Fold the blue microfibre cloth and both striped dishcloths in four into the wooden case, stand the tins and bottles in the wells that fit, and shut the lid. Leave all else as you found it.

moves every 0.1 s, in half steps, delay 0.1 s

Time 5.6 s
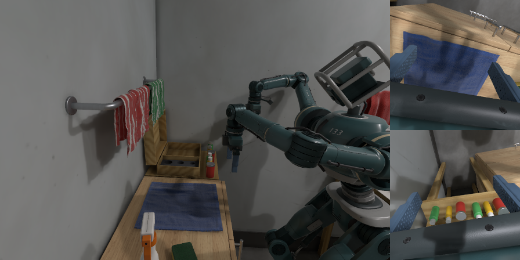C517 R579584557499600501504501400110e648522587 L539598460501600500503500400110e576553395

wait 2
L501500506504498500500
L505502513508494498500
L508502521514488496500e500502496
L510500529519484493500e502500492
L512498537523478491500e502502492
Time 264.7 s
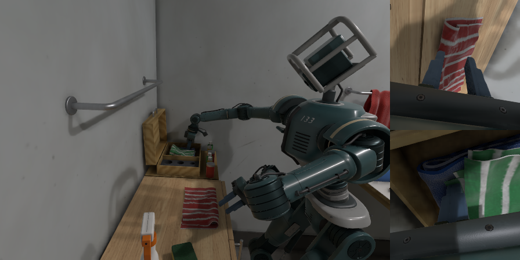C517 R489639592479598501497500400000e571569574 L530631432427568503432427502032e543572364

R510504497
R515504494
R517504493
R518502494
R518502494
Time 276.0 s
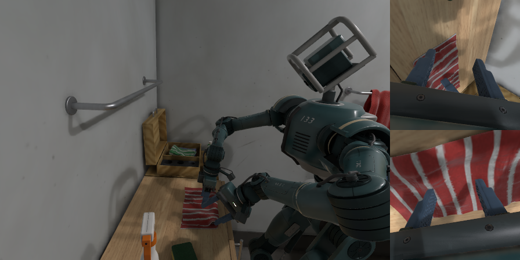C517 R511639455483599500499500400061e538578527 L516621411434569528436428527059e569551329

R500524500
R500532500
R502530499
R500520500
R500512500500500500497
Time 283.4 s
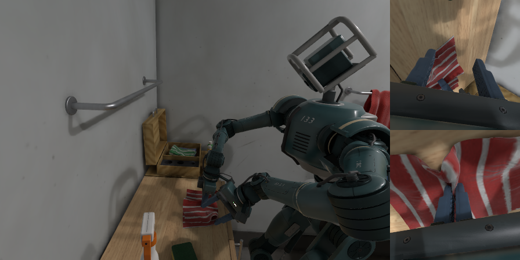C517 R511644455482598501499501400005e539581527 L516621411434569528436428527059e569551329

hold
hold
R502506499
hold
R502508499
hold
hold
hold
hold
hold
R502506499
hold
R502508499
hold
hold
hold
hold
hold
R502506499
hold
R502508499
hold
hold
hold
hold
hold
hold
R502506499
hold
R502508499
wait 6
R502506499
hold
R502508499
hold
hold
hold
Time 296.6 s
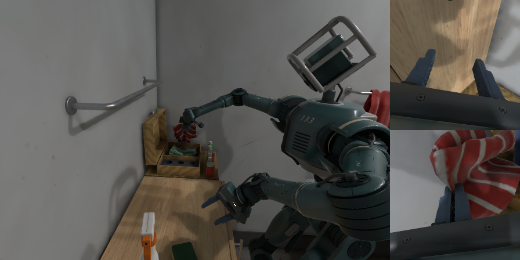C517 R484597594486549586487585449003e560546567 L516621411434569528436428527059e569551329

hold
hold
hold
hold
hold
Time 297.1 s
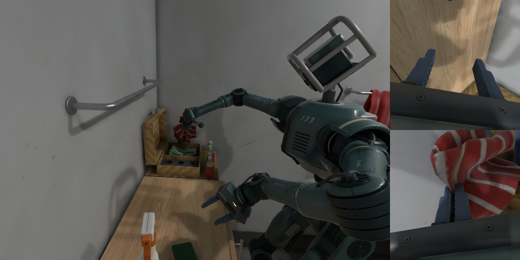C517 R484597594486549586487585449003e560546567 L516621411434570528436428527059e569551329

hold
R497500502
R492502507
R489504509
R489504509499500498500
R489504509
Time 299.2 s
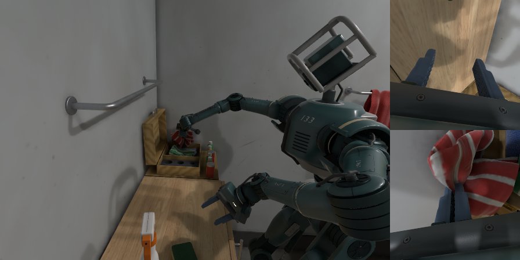C517 R480610598487550586488585448003e555553563 L516621411434569528436428527059e569551329

R510514481504502500500e496498493
R509514479
R506510478503500501500
R507512480503500501500
R506512483
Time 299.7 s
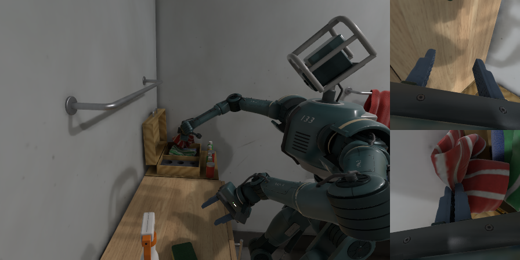C517 R482613592487547587487586451003e554553562 L516621411434569528436428527059e569551329

R504510484502502499500
R503508482
R502508480502500499500
R503508482
R503506482503500501500
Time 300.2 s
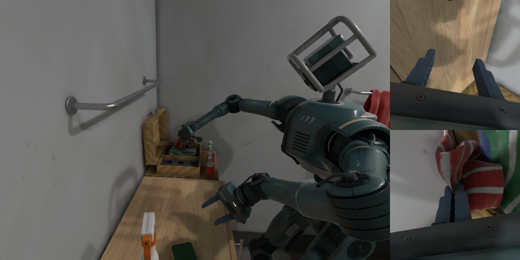C517 R483615587488546588487587452003e552555560 L516621411434569528436428527059e569551329

R503506485
R503506485
R503504485
R500504484
R501504486
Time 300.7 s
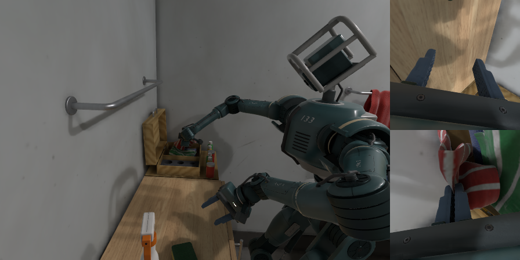C517 R484617583488546588487587453003e551555559 L516621411434569528436428527059e569551329

R502502487502500499500
R501502490
R499502491
hold
R501500497
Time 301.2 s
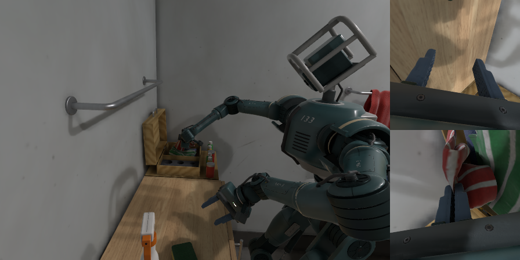C517 R484617580488545588487588454003e550556558 L516621411434569528436428527059e569551329

hold
R500500500
hold
R499496503498500501500
R498488504494500501500
R495480507490498499500
R494476510486498499500
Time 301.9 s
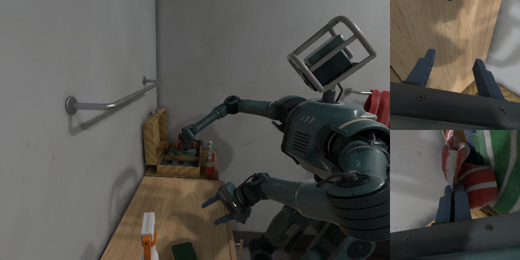C517 R484616580487548587487586451003e552554560 L516621411434569528436428527059e569551329

R494474510484498500500e517478518
R493472511484498500500e519474517
R491472512481496499500
R490472515478496499500
R488472516477496500500
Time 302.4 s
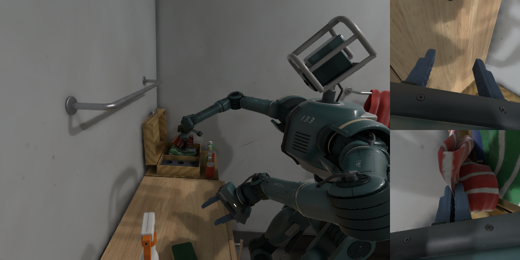C517 R482609584485562577489577437003e557549565 L516621411434570528436428527059e569551329

R488472516478496501500
R487474517478496501500
R486474515478496501500
R486476515478496501500
R486478515478496501500
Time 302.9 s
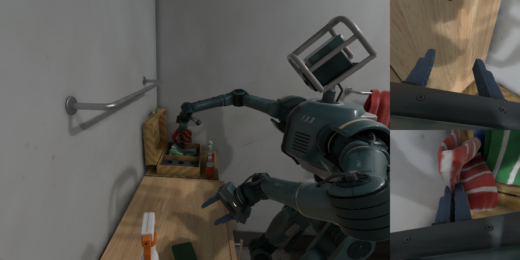C517 R478601588482577562491561421003e561546568 L516621411434569528436428527059e569551329

R487480514478496501500
R486484512479496500500
R488486511481498499500
R488488511484498500500
R489490509485498502500
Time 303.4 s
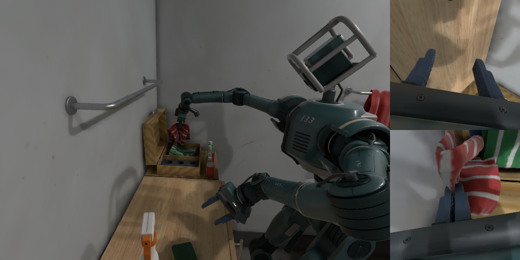C517 R475597592480587545494544411003e561546567 L516621411434569528436428527059e569551329

R491492508487498501500
R494496506491498501500
hold
hold
hold
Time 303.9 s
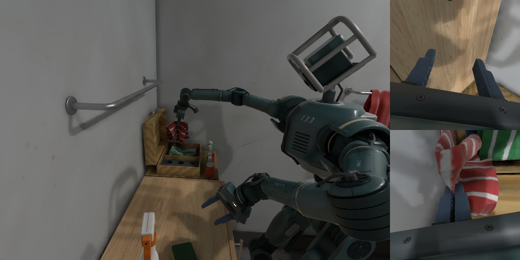C517 R473595593479590537495537407003e560546567 L516621411434569528436428527059e569551329

hold
hold
hold
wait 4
R499500505502500499500
R497500511503502498500
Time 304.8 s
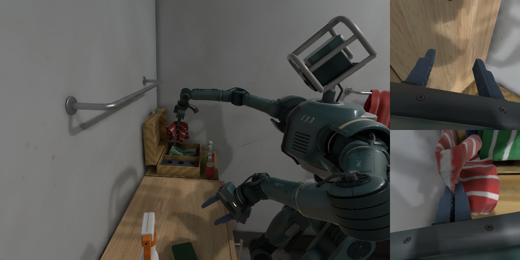C517 R473595594479590538495538407003e559546566 L516621411434569528436428527059e569551329

R498502513503502498500
R498502513506500499500
R497502515506500499500
R496502514506500499500
R496502514506502499500
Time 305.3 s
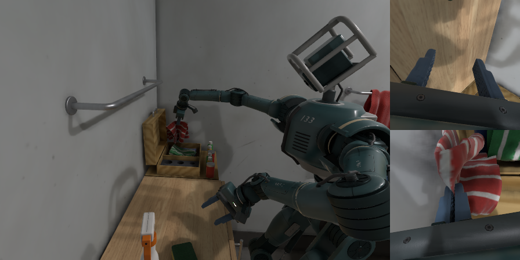C517 R473596598481589542495542409003e557546565 L516621411434569528436428527059e569551329

R498502513507502500500
R498504513507500500500
R498504513508500498500
R497504511508502498500
R498504508508502498500
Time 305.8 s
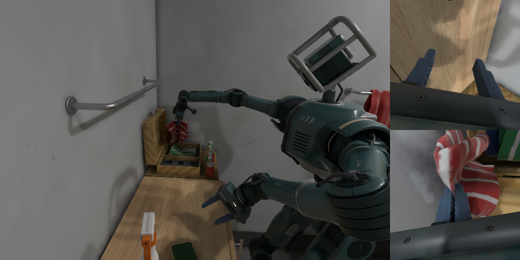C517 R472597601483586549494549413003e556547563 L516621411434569528436428527059e569551329

R499504510509502499500
R499504510511502498500
R499506505510500497500
R499504505510502497500
R500504504511502498500e494496494
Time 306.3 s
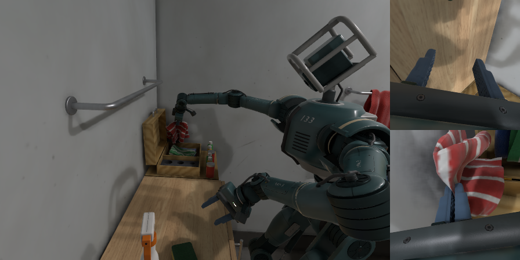C517 R472598603485581556494556418003e554548561 L516621411434569528436428527059e569551329

R500506504511502498500
R499506503511502498500
R499506503511502498500
R501506497510500497500
R503506494510500497500
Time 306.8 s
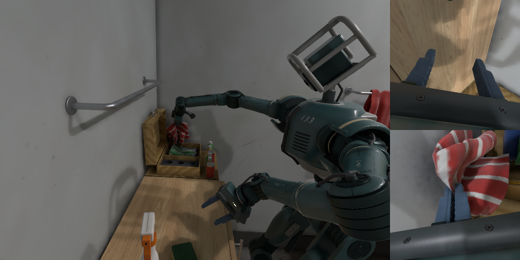C517 R472600604488575564494564424003e552548560 L516621411434569528436428527059e569551329

R503508485509502495500
R503510477509502495500
R505510472509500495500
R506508471508500498500
R505506472508502498500
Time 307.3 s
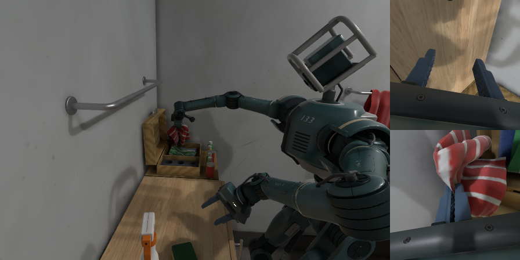C517 R473602598491570570496570429003e551549559 L516621411434570528436428527059e569551329

R507506475508502498500
R507508475508500498500
R508506477508500498500
R505506476505500497500
R505506476505502497500
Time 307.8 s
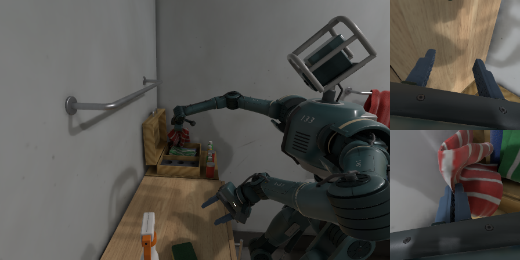C517 R474604591493566575497575434003e550549558 L516621411434569528436428527059e569551329

R507506475506500499500e491494492
R508506477509500499500
R509506479506500499500
R509508479506502499500
R509508479506502499500
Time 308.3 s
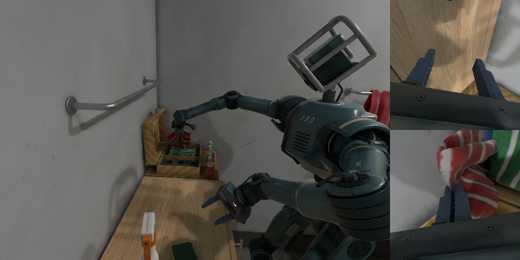C517 R476606585494561579497579439003e549549556 L516621411434569528436428527059e569551329

R507508480506500499500
R508508482506500499500
R506508483506500499500
R506508483504500500500
R507510484504500500500
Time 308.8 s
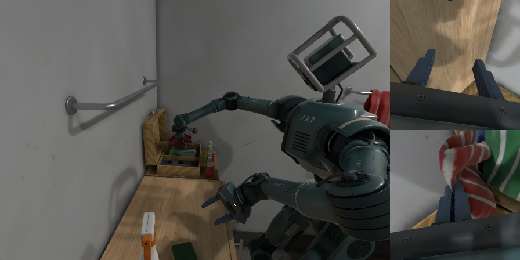C517 R478608579495556582498582443003e548550555 L516621411434570528436428527059e569551329

R508510486504500500500
R507510484504500500500
R505510485505500501500
R506510487505500501500
R506508487504500500500
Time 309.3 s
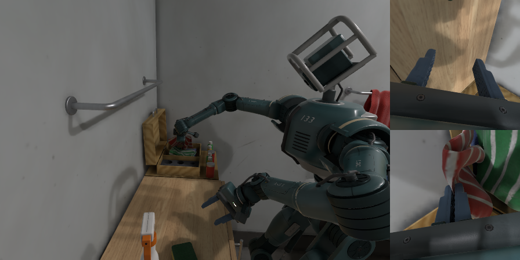C517 R480611575494552585498585447003e547551553 L516621411434569528436428527059e569551329

R506508487
R506508490504502500500
R507508492
R507508492503500501500
R504508491503500501500
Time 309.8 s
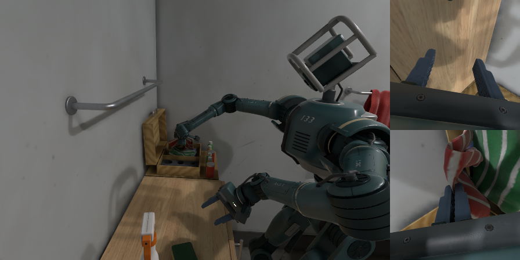C517 R481613573495550586497587450003e546553552 L516621411434570528436428527059e569551329

R505506493
R503506494502500499500
hold
hold
hold
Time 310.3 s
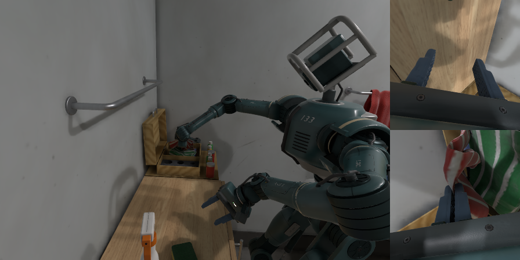C517 R482614571495549587497587451003e545553552 L516621411434569528436428527059e569551329

hold
R496498498502500499500
R491496496
R486498496
R484498496
R483498494501498497500
R483498491
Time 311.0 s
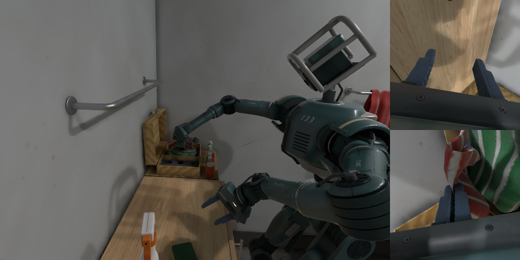C517 R479613570496548587498587452003e543554548 L516621411434569528436428527059e569551329

R483500491501500497500
R484500488
R486500487502502499500
R488502486503504498500
R489504488
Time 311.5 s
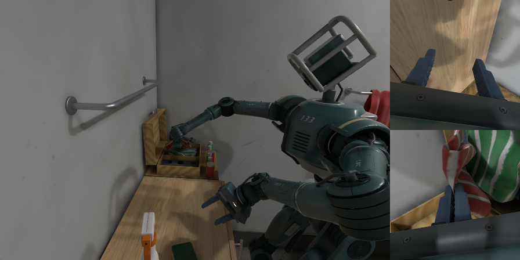C517 R475613567497547588500588452003e540557542 L516621411434569528436428527059e569551329

R490504487502502499500
R493504488
R494504490502502499500
hold
hold
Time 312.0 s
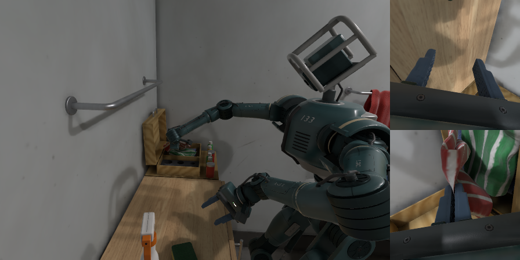C517 R472614564500546589500589454003e538559537 L516621411434569528436428527059e569551329

hold
hold
R499504498
R501508497501500502500
R502512496500500504500
R504512495501502506500e497500495
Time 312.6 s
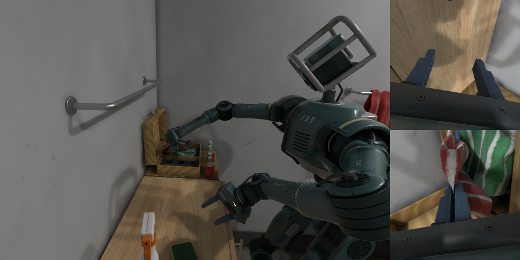C517 R473616564500546589499589454003e538560537 L516621411434569528436428527059e569551329

R504514495503502505500
R506514494503502505500
R510514497503502505500
R511514498
R511512498502500503500
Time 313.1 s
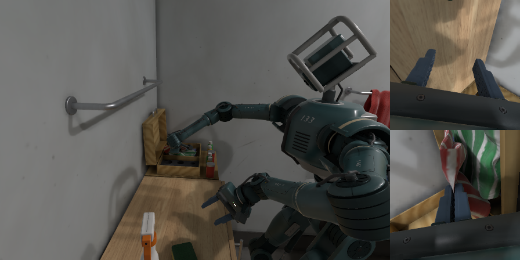C517 R474619563499544590494590456003e538561536 L516621411434569528436428527059e569551329

R512512497500500504500
R515510498
R516508500501502502500
R516506500502502503500
R515506498
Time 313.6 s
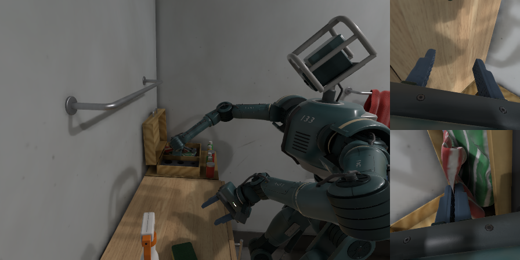C517 R478622562498543590491590457003e539561539 L516621411434569528436428527059e569551329

R513504499501500502500
R510502501
R505500501
hold
hold
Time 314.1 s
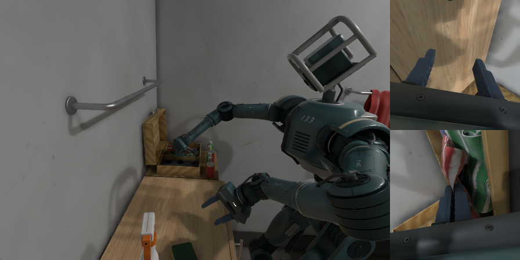C517 R481623562497543590490590457003e540561541 L516621411434569528436428527059e569551329

hold
R500500500500500500510
R500500500500500500509
hold
hold
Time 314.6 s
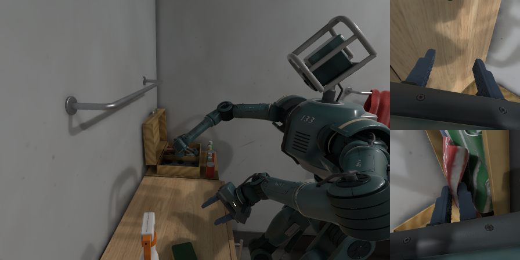C517 R481623562497543590490590457012e540561541 L516621411434569528436428527059e569551329

R500500500500500500510
hold
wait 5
R500500500500500500503
R501498497
R499494491
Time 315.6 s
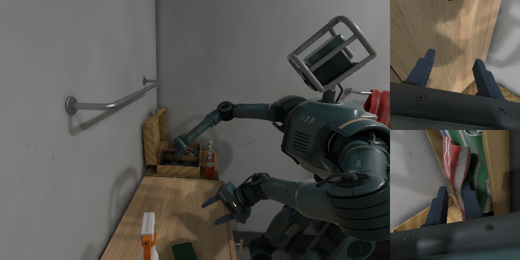C517 R481623562497543590490590457025e540561541 L516621411434569528436428527059e569551329

R499492487
R501492486
R501492486
R502490487
R502488483
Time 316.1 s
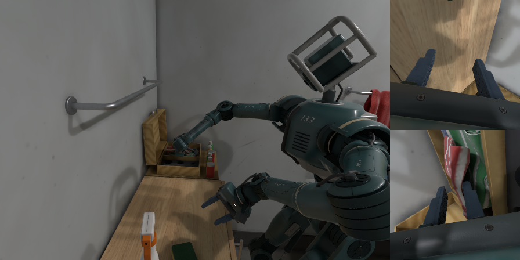C517 R481621559497543590490590457025e539560540 L516621411434569528436428527059e569551329

R500484477
R501480469
R501480469
R500486477
R500494488
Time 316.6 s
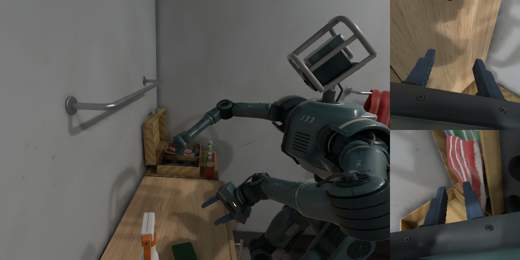C517 R481616552497543590490590457025e538558538 L516621411434569528436428527059e569551329

hold
hold
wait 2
R506496494497502502503
R513492486490504503500e502482508
R515486482486504504500
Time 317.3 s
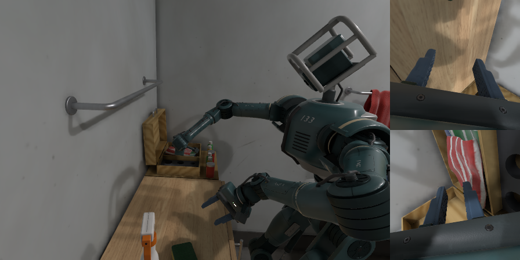C517 R482615550498545589488589455028e538556539 L516621411434570528436428527059e569551329

R517486478483506503500
R521486476481508504500
R523488475481508504505
R523488473478508506500
R525488472476508507500
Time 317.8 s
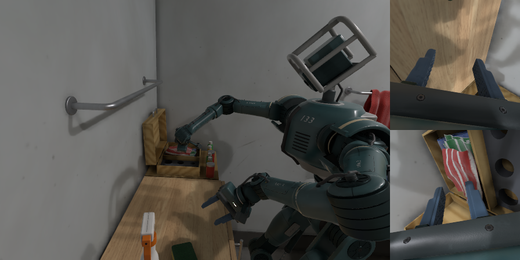C517 R487612544501559581482580442033e541552544 L516621411434569528436428527059e569551329

R528490472475508505500e514482524
R530494471475510505506e515474521
R532498472474512508500e517482525
R534504471474514511503e520496530
R535504473476514514500e526500536
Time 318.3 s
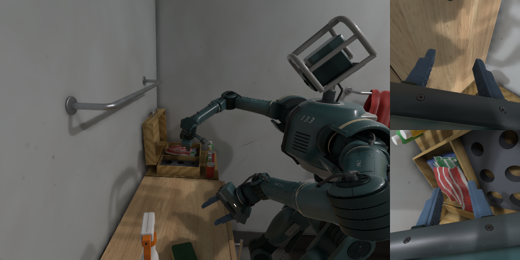C517 R495610536502576565471562427042e546548552 L516621411434569528436428527059e569551329

R535506473477514516504e524504533
R534504471475514517500e526502533
R535504473477516516504
R536504474477516516500
R537506476477514516504
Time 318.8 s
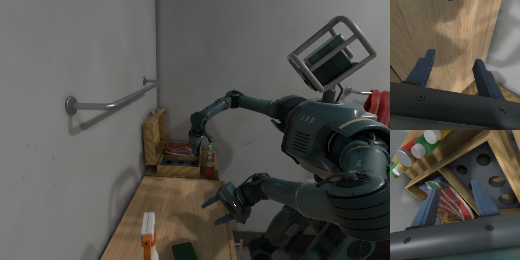C517 R505611528497589546452539421050e553549561 L516621411434569528436428527059e569551329

R535506480479514515500
R533504481477514513503
R529504483479512512500
R530506487482510513500
R527510491484510512500
